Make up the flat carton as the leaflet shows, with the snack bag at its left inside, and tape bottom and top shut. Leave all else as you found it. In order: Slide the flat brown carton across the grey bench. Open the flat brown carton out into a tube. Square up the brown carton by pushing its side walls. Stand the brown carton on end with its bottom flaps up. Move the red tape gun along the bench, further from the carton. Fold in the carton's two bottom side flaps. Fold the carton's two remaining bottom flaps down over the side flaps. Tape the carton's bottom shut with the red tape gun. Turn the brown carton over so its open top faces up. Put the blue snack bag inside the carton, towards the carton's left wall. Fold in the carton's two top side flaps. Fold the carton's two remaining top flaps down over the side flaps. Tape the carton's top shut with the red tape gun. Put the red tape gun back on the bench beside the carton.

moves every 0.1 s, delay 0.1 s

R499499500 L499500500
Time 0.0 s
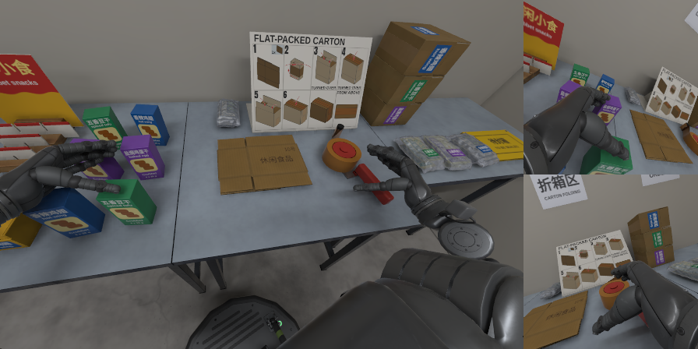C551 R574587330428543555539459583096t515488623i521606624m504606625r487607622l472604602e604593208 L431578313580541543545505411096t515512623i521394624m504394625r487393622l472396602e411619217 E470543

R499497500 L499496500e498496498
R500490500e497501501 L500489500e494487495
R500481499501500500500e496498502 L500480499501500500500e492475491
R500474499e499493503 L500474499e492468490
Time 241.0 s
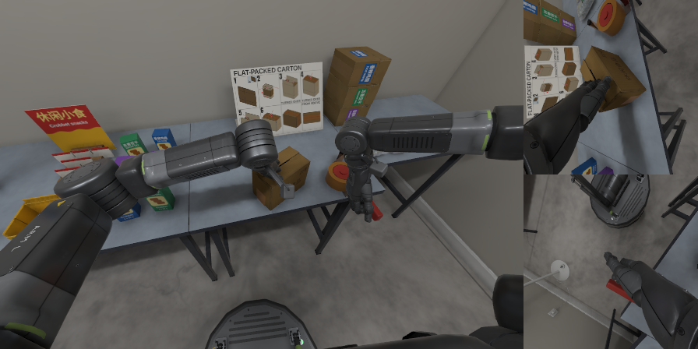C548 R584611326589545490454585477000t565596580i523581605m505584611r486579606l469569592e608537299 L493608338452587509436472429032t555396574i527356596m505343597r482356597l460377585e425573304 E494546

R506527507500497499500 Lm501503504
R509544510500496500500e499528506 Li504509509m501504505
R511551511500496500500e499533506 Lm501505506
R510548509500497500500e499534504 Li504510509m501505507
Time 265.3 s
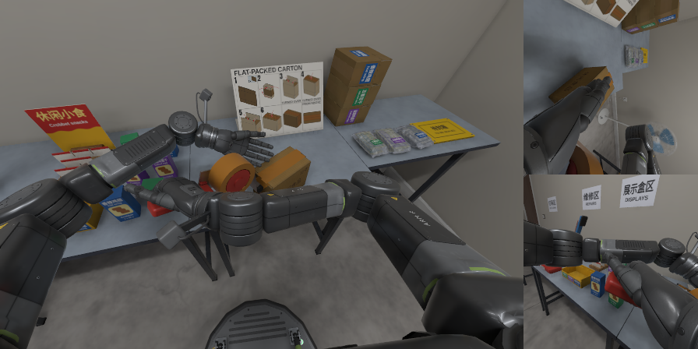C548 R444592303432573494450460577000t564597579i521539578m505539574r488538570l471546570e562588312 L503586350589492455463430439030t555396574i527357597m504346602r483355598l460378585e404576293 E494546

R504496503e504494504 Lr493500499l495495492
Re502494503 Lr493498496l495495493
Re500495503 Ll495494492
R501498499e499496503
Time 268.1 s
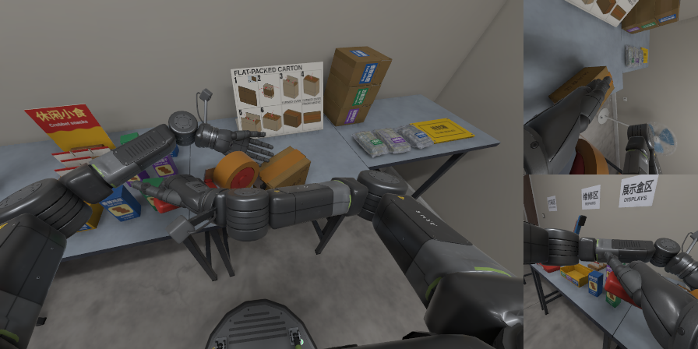C548 R446591305431573494450460577000t564597579i521539578m505539574r488538570l471546570e564588312 L503586350589492455463429440030t555396574i527357597m504346602r482356597l461377584e404576294 E494546

R505500502e504495503 Lr495497496l494495493
R505500503e504495502 Ll493496493
Rl500500498e502495503 Ll493496494
Re501494503
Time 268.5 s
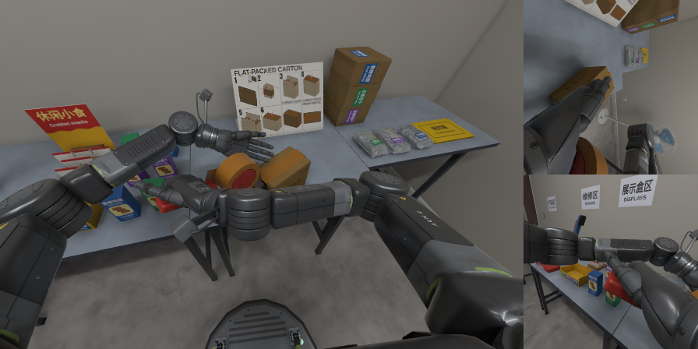C548 R447592305431572493451460577000t564597579i521539578m505539574r488537570l471545570e566588312 L503586350589492454463430440030t555396574i527357597m504346602r482355597l461377584e404576294 E494546

Re500494504 Lr495497497
Re500493504
Re500493504 Lr495498498l493496494
Re500493504
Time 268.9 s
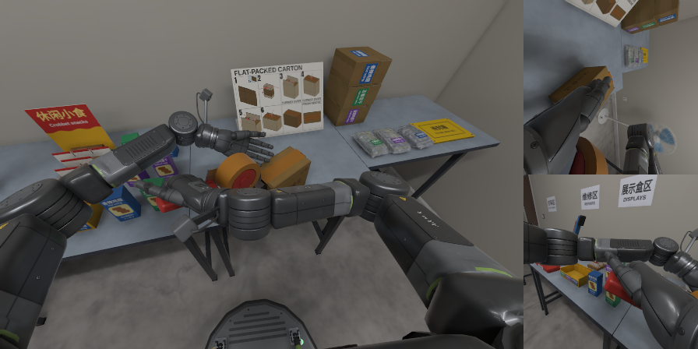C548 R447592305431572493451460577000t564597579i521539578m505539574r488537570l471545570e566588312 L503586350589492454463430440030t555396574i527357597m504346602r482355598l461377585e404576294 E494546

Lr495497496
R503499502
R503500502
Rl500500498 Lr496496495l492496493
R503502502
R503505502
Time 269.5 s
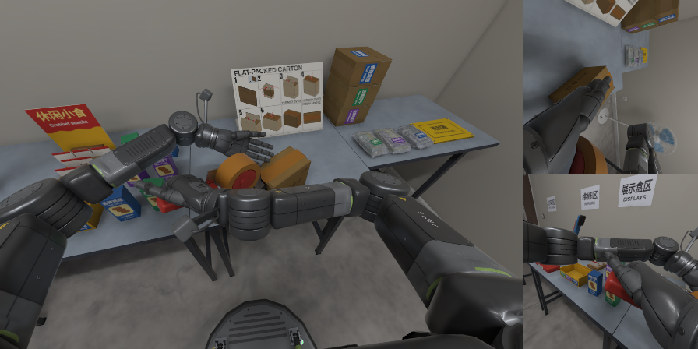C548 R447592305431572493451460577000t564597579i521539578m505539574r488537570l471545570e566588312 L503586350589492454463430440030t555396574i527357597m504346602r482355598l461377585e404576294 E494546

R503509501 Lr496497496
R503511501 Lr496497495
R503512502502500497500 Lr496497496
R502512502 Ll492497493
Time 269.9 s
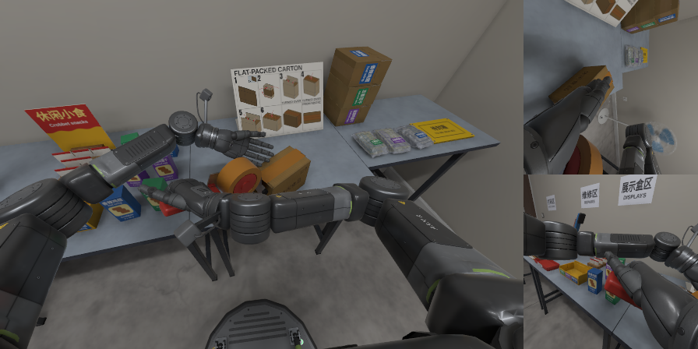C548 R447597305431572494451460577000t564597579i521539578m505539574r488537570l471545570e567592310 L503586350589492454463430440030t555396574i527357597m504346602r482355598l461377585e404576294 E494546

R503512501 Lr496497495
R503511501 Lr496497494l492496492
R503509501l500500498 Lr496497494
R503505502 Lr496496493l492495492
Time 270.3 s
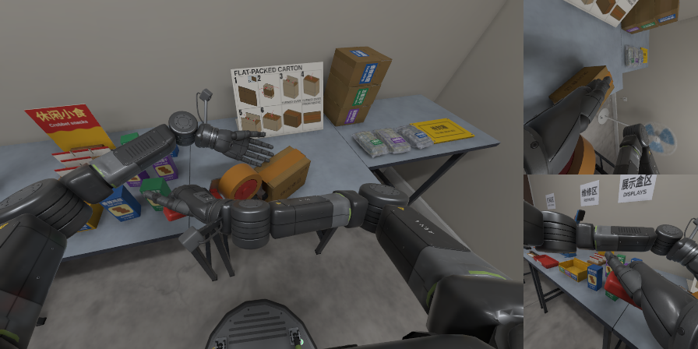C548 R447602305431572494451460578000t564597579i521539578m505539574r488537570l471545569e568595308 L503586350589492454463430439030t555396574i527357597m504346602r482356599l461377584e404576294 E494546

Lr496496493
Rr500501496 Lr496496493
R502499501 Lr496496493l491496493
Lr496496492l491497494
Lr496495491
Lr497494490
Lr497494488
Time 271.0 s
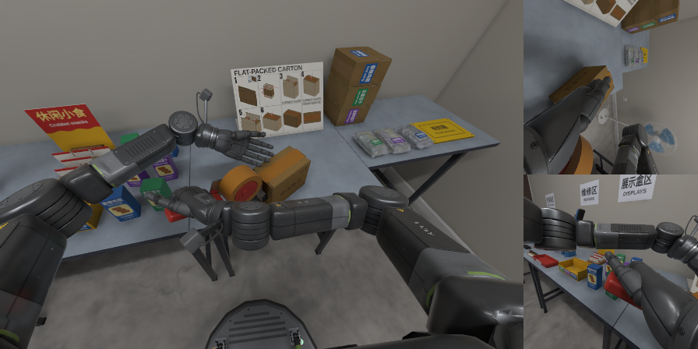C548 R447602305431572494451460578000t564597578i521539578m505538574r488537570l471545569e568595308 L503586350589492454463430440030t555396574i527357597m504346602r482355598l461377584e404576294 E494546

Lr497493487l491497494
Lr496492485l491497495
R503496502501500498500 Lr496495490
R505489503499500500500 Lr496495491
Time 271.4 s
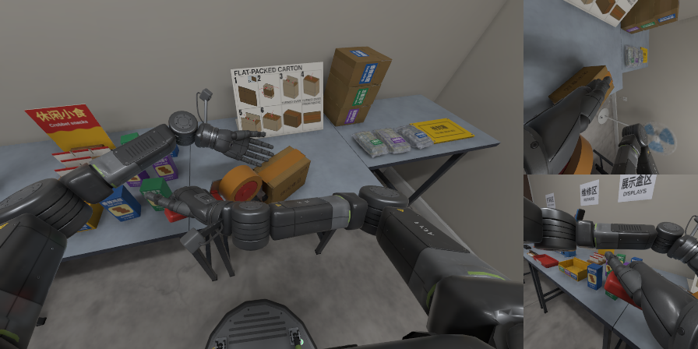C548 R447602306431572493451460578000t564597578i521539578m505538574r488537570l471545569e568595308 L503586350589492454463430439030t555396574i527357597m504346602r483354592l460376584e404576294 E494546

R506481504496499503500 Ll491497494
R505473504494499506500e508493503 Lr496495494
R503467502492499508500e506493504 Lr496495495l492496493
R502463500492499509500i500499496e503493504 Lr496496496
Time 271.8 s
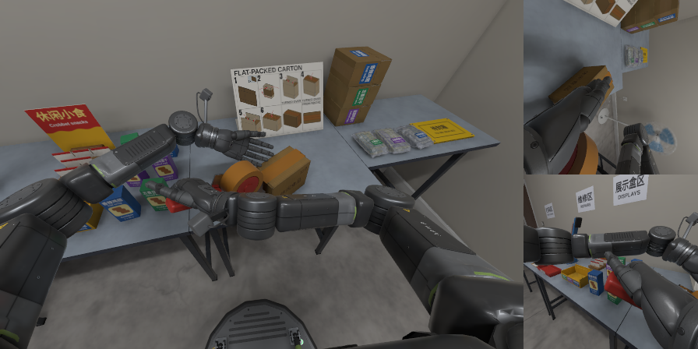C548 R448593307424563486455463581000t564597579i521539578m505538574r488537569l471545569e570595308 L503586350589493454463430439030t555396574i527357597m504346602r483353591l460377585e404576294 E494546

R501461499492500509500e501493505
R503458498492500508500e500491507 Lr495496497l492497494
R505455496492500508500e500489508 Lr495497497
R508451494493500507500e500485510 Lr495497497
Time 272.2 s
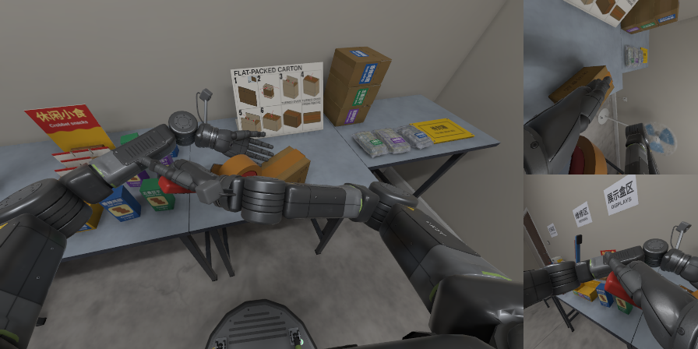C548 R449576306416549479460468586000t564597579i521539578m505538574r488537569l471545569e570592309 L503586350589493455463430439030t555396574i527357597m504346602r483353594l460377585e404576294 E494546

R510448493493500507500e498480511 Lr494497496l492497494
R511447492494500506500e498478512 Lr494497497
R510453493495500506500e498480511
R506472496e499486508 Lr494498497
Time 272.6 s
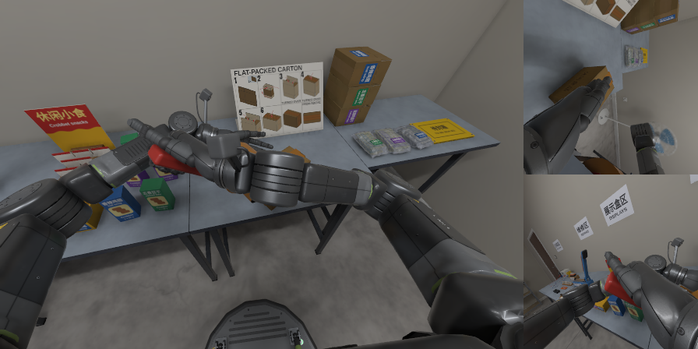C548 R452555303411537475463472589000t564597579i521539578m505538574r488537569l471545569e569586313 L503586351589493455463430439030t555396574i527357597m504346602r483353595l460377585e404576294 E494546

R502490498e500493504 Lr494499498l493497494
Re500496502 Lr493499499
Re502497501
Re502497502 Lr493499499
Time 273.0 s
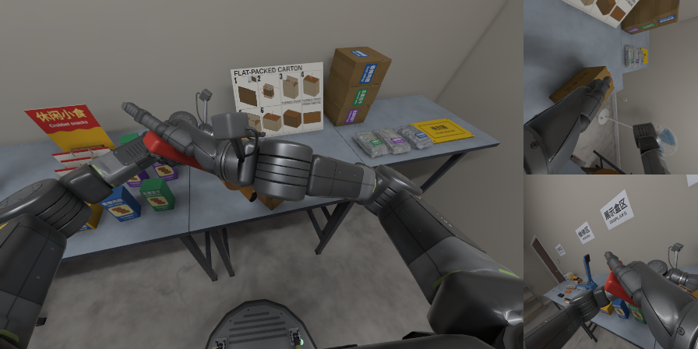C548 R453553302410535474464473589000t564597579i521539578m505538574r488537569l471545569e569585313 L503586351589493455463430439030t555396574i527357597m504346602r483354597l460378586e404576293 E494546

Re502496502
Re502496502 Lr493500500l494496493
R501499499500500498500e501496503
Re501496503 Lr492501500
R500498499e500496503 Lr492500499l494497494
Re501496502 Lr492499498
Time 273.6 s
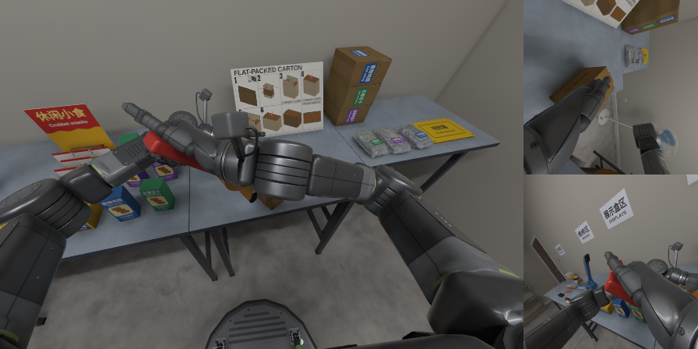C548 R453553302410535474464474589000t564597579i521539578m505538574r488537569l471545569e569585313 L503586351589493455463430439030t555396574i527357597m504346602r483356598l460378586e404576293 E494546

Re502496501 Lr492498496
Re503496501 Ll494496494
Re503496501 Lr492497496l495496494
R502499499e503495502 Ll495495494
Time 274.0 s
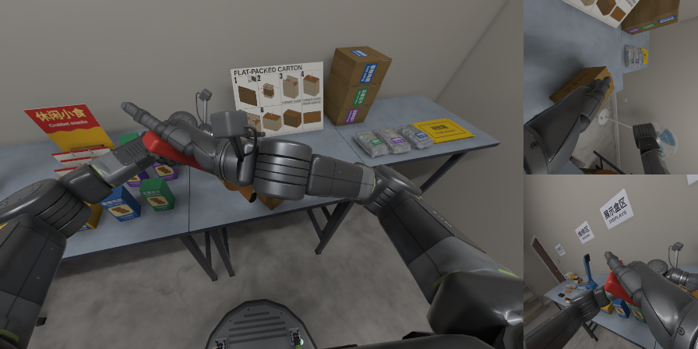C548 R452553302410535474464474589000t564597579i521539578m505538574r488537569l471545569e568585313 L503586351589493455463430439030t555396574i527357597m504346602r482356598l460379585e404576293 E494546

R509504505506501491500e513482506
R519510513512503481500e523463510 Lr492497495
R527515520516504474500e530451510 Ll495496495
R531516520516503472500e529450506 Ll495497496
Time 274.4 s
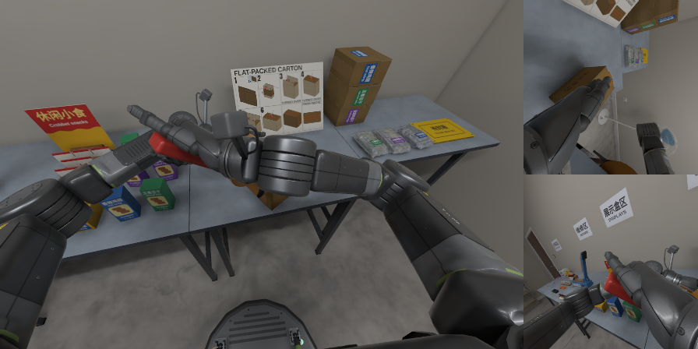C548 R457556306416550480462471588000t564597579i521539578m505538574r488537569l471545569e576575315 L503586351589493455463430439030t555396574i527357597m504346602r482355598l460378585e404576293 E494546

R534517520515502471500e528453502 Lr492498496l495496495
R537518520514501470500e528457499 Ll495496494
R541518519513500470500e528461495
R545518519512499469500e527464492 Ll495495493
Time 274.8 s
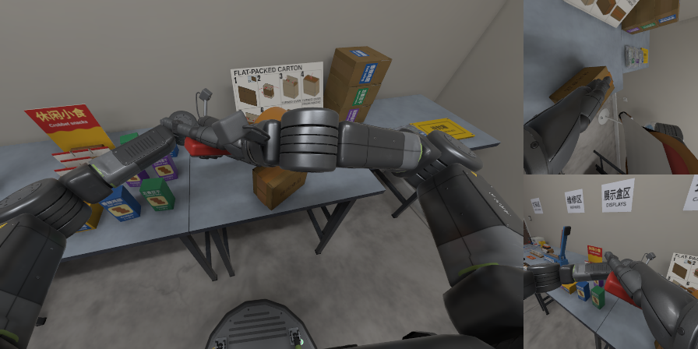C548 R472565314439579494453470583000t564597579i521539578m505538574r488537569l471545569e587559314 L503586350589493455463430439030t555396574i527357597m504346602r482355597l460378586e404576293 E494546

R549519518511498468500e526469490
R551520518510497468500e525475488 Lr493498497
R554521517508495468500e525481487 Lr493499498l496495492
R556522517506494468500e524484486
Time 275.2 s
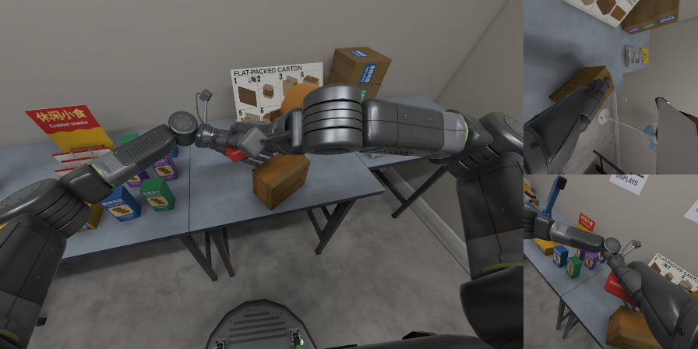C548 R493576323475597505440481578000t564597579i521538577m505538574r488537569l471545569e598551309 L503587351589493455463429439030t555396574i527357597m504346602r482355596l460377586e404576294 E494546

R559524515504493468500e524491486
R560522515503493469500e523493485 Lr492499498l495496493
R562526513500492469500e522497485 Ll496495492
R562525512498491470500e519497485 Lr492499499
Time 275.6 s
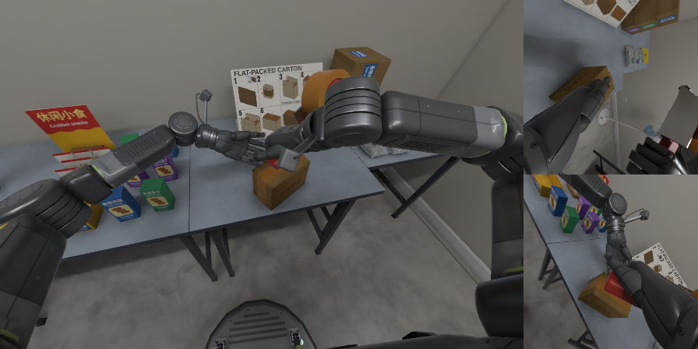C548 R518585329515598508430505571000t565597579i521538577m505538574r488537569l471545569e607548302 L503587351589493455464429439030t555396574i527357597m504346602r483355597l461378586e403576294 E494546

R562528510496491471500e519501485
R562527510495490471500
R562530508493490472500 Lr492501499
R561531506491489474500 Lr492501500
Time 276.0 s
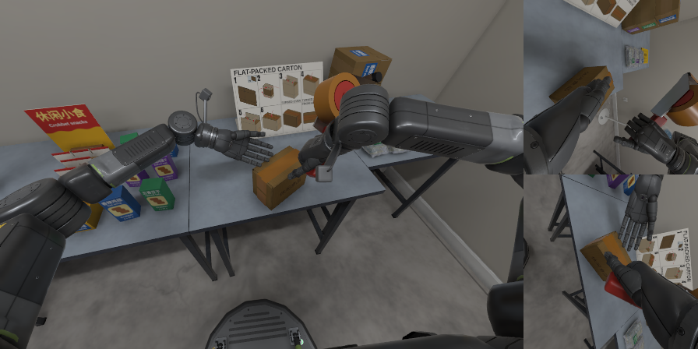C548 R545596333551586505429538560000t565597579i521538577m505538574r488537569l471545569e614549296 L503586350589493455464429439030t555396574i527357597m504346602r483355598l461377586e403576294 E494546

R561532504488489476500r500500497 L499505499r492500498l495495491
R561534503486489477500 L499500499497501500500r493497496l495495490e501496502
R560535501484489479500 L492492499497501501500l495495491
R558536498482489481500 L482483498497501501500r495498496l496495491
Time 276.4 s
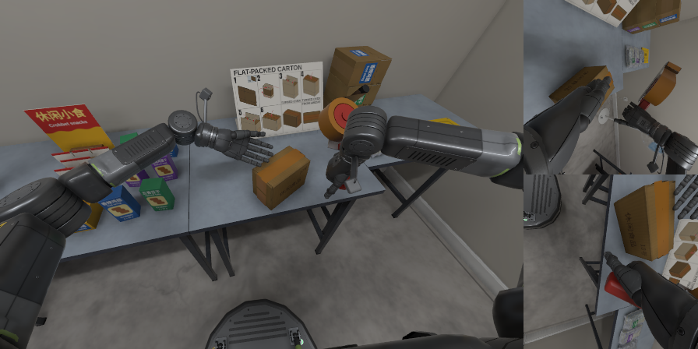C549 R571610335576565500440570539000t565596579i521538577m505538574r488537569l471545569e617553292 L503585350589492455463428441030t555396574i527357597m504346602r479355597l459376584e403574294 E494546

R556536495480489483500e506508493 L466477495r496498497l498497494
R553536492479489486500e504507495 L455474491499500500500r504500501l502500501
R546535492480491489500 L451477489r507501502l503502503
R537535493483493492500 L456480490r507502503
